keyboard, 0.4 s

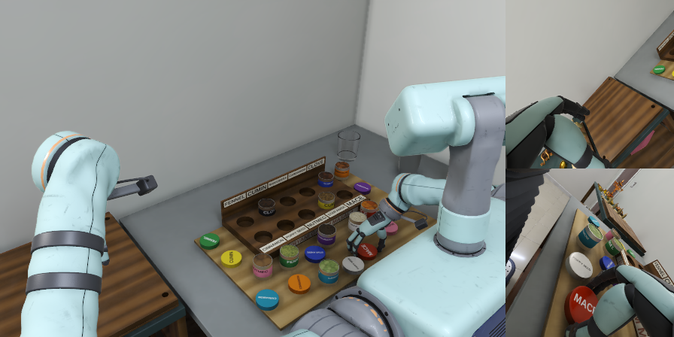R 291 787 867, 0 100 0, -99 0 -16, 57, tips 13 5 104, 18 73 105, 3 76 105. L -248 426 499, 0 100 0, 60 0 -80, 81, tips 13 10 103, 18 -89 104, 3 -90 105. Base. Camera 810, -1 52 85, 100 2 0

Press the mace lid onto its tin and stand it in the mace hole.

R> r1 x25 thumb 2 35 -8 index -1 -24 -4 middle 0 -13 -2
